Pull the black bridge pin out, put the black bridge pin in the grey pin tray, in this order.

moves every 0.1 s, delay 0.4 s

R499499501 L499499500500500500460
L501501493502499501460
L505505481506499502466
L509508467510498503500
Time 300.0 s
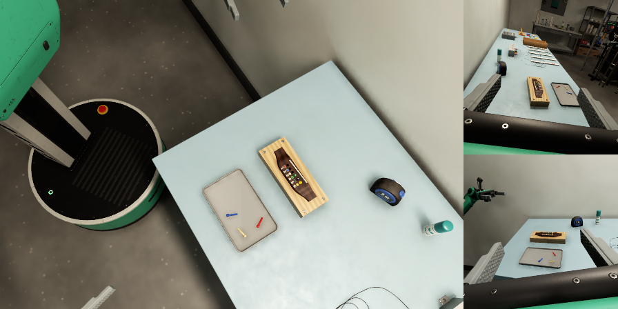C570 R458656236569508572572493431110e351702235 L513662393533507406406495466110e429709485

L512511457513497504500e540480493
L512513452514497505500e545483482
L513513451515496506500e546487471
L513513451515496506500e545490462
L513514451515496506500e544492454
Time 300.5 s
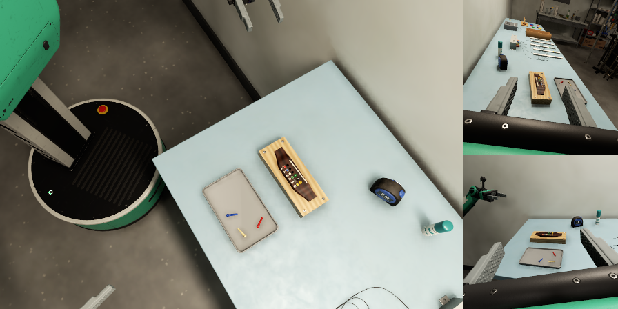C570 R457656236569508572572494431110e351702235 L516665383535518408407496464065e435704486

L512516452515497506500e540493450
L512515452515497505500e537492446
L512516452515497505500
L512517453515496506500
L512518453516496506500
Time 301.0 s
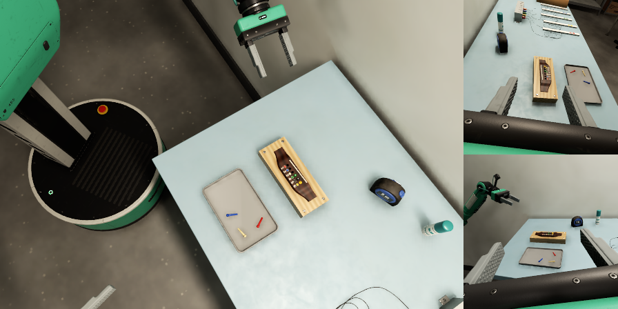C570 R458656236569508572572494431110e351702235 L523673357537545418409497458065e457698470

L512519454515497505500
L511522455515497505500
L510524457515497505500
L508522464513497505500
L506518474509497504500
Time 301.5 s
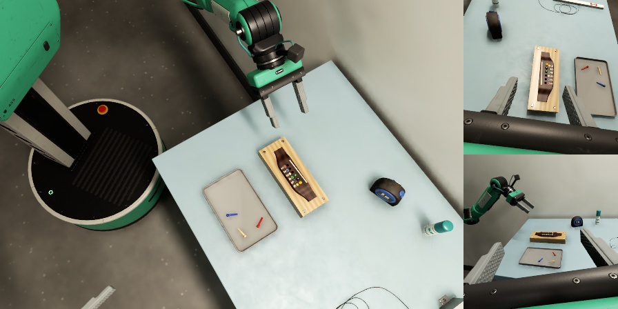C570 R457656236569508572572494431110e351702235 L530684329535570438412501452065e476691436

L503511487505498502500
hold
hold
L500499502
L500500501500500500460
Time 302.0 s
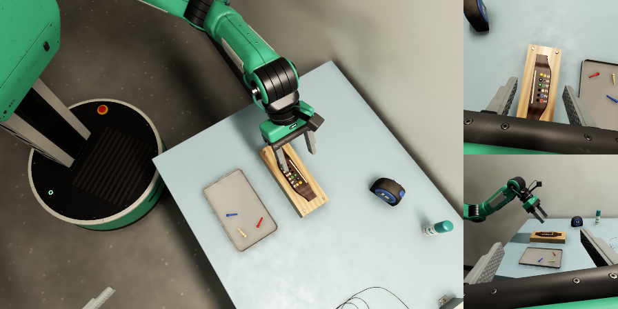C570 R457657236569508572572494431110e351702235 L534694313532583455414505449065e480684417

L503508495502500501460
L508520488505500503462
L509529486507500504500
L506532490508500505500
L503527495506500504500e496500480
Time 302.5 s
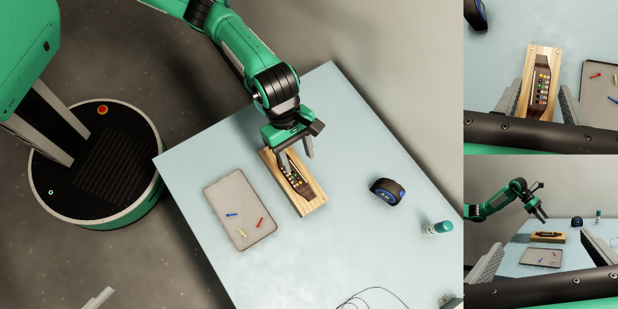C570 R457656236569508572572494431110e351702235 L534695312531584456414505449042e480684415

L501520499
L500514501
L499509502
L499505502
hold
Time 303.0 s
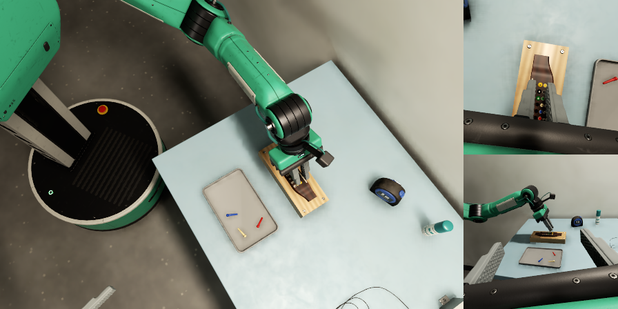C570 R458657236569508572572494431110e351702235 L538710306525591466414505450015e479682404

hold
hold
hold
hold
L499498502
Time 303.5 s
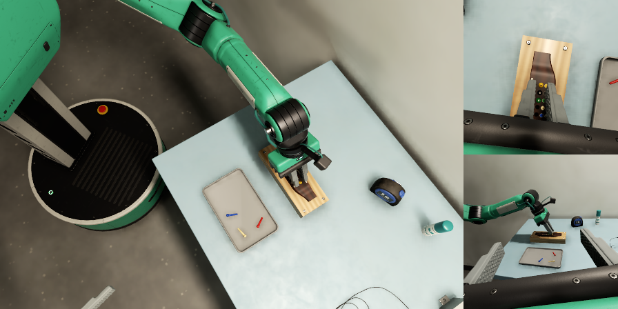C570 R457656236569508572572494431110e351702235 L538713307525590466414505450015e478684404

hold
L499498502
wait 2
L499501501
L499502501
L499502501
L499501501
L499501501500500500485
hold
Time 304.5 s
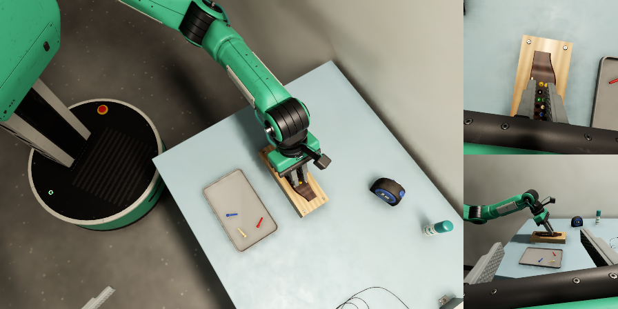C570 R457656236569508572572494431110e351702235 L538714307525590466414505449015e478684404

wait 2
L499498501
L499494501
L499487501
L499478501
L499475501
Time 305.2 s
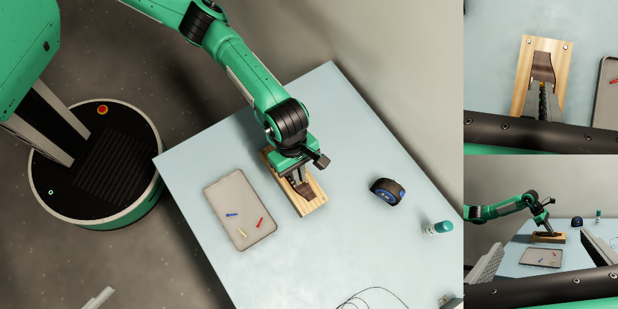C570 R457656236569508572572494431110e351702235 L538714307526590466414505449006e478684405

L499479501
L500488502
L500493501
hold
hold
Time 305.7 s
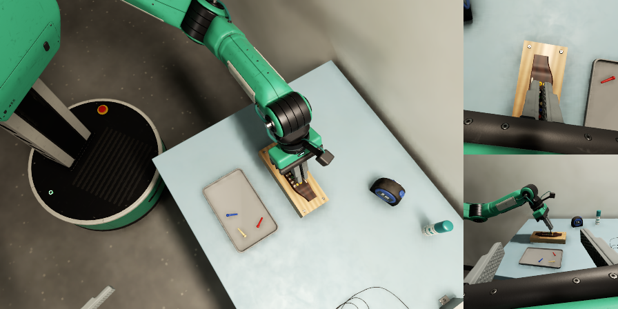C570 R457656236569508572572494431110e351702235 L537705307525590466414505450006e479681404

hold
L489497497499498499508
L478495491498497499500
L467495485496496499500e491514494
L461498482495495499500
L458504481495494499500
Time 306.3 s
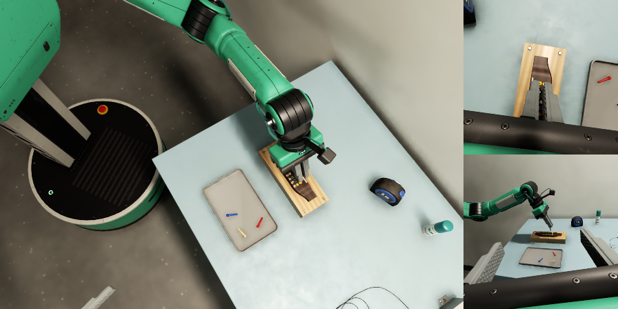C570 R457656236569508572572494431110e351702235 L537704307526590466414505449006e480680404

L459509482496494499500
L462516483496494499500
L468522485495495498500
L478525490496496499500e489516501
L488523496497497499500e497506505
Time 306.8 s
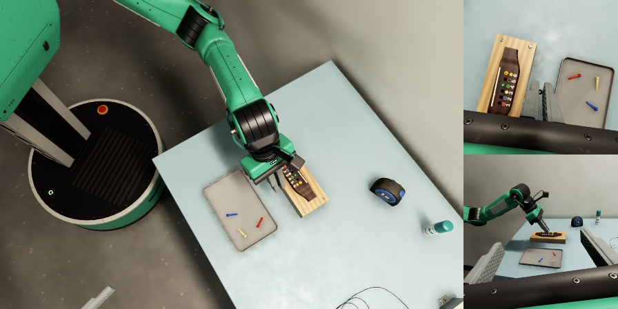C570 R457656236569508572572494431110e351702235 L519704298531587462419503441006e474689402

L496516500e501502506
L497512503e499503505
L494509507
L491509511500500500508
L491514511
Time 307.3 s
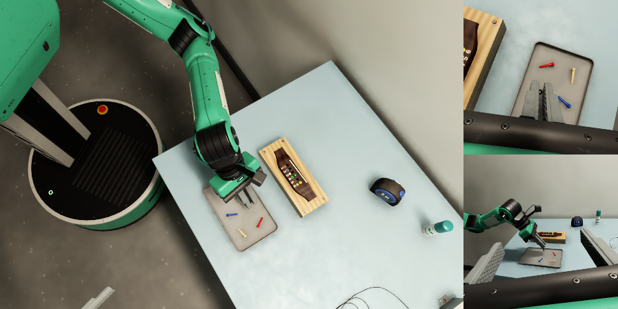C570 R457656236569508572572494431110e351702235 L507715292536584459424501435006e470695403

L495515508
L497509505
hold
hold
hold
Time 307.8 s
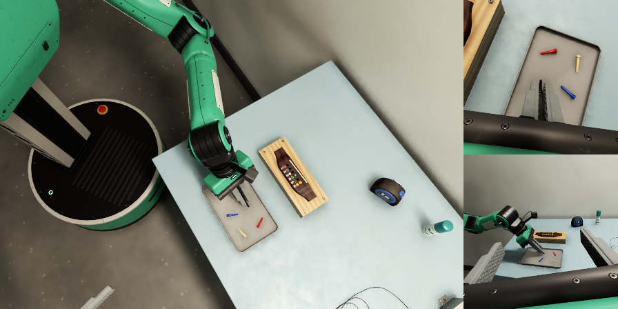C570 R457656236569508572572494431110e351702235 L503721296536584459424500435007e468699408

hold
hold
L499498501500500500510
hold
hold
hold
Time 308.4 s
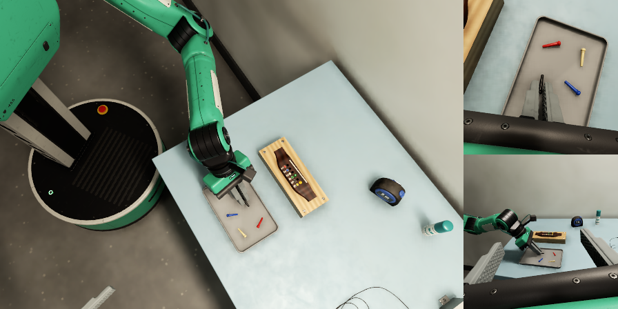C570 R457656236569508572572494431110e351702235 L503722297536584459424500435007e468700408

L500494501
L500485501
L497471503498500499540
L494457507496500497540
L492451510494500495540
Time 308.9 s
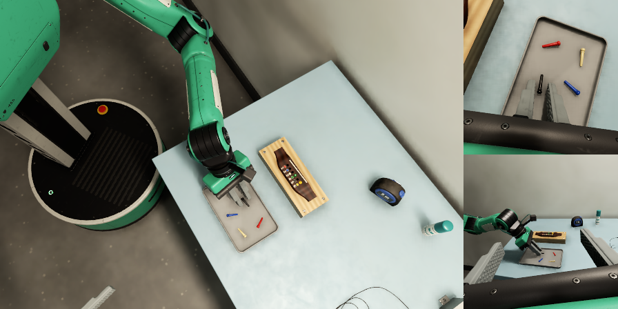C570 R457656236569508572572494431110e351702235 L503722297536584459424501435017e468700408

L491449511494500494540
L492458509495500495540
L495471506497500497526
L497483504498500499500
hold
